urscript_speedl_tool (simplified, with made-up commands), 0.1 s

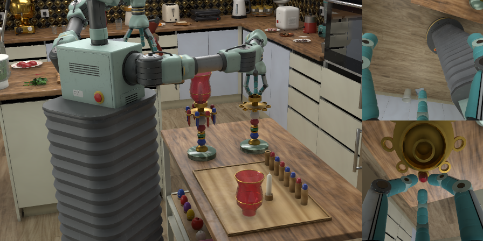R 307 636 2061, 0 100 0, -78 0 63, 21, tips 0 -18 146, 15 9 147, -17 9 146. L -201 435 2174, 0 100 0, 83 0 -55, 142, tips 0 82 147, 71 -41 147, -71 -41 147. Base. Camera 883, -1 34 94, 100 4 0

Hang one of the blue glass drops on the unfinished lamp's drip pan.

right: speedl(in_tool([0.074, -0.065, -0.137, 0.00, 0.00, -0.39]), a=5)
right: rq_move(214)
right: set_thumb([0.000, 0.000, 0.000])
right: set_index([0.000, 0.000, 0.000])
right: set_middle([0.000, 0.000, 0.000])
left: speedl(in_tool([0.000, 0.000, 0.000, 0.00, 0.00, 0.00]), a=5)
left: rq_move(0)
left: set_thumb([0.000, 0.000, 0.000])
left: set_index([0.000, 0.000, 0.000])
left: set_middle([0.000, 0.000, 0.000])
set_base([0.000, 0.000, 0.00])
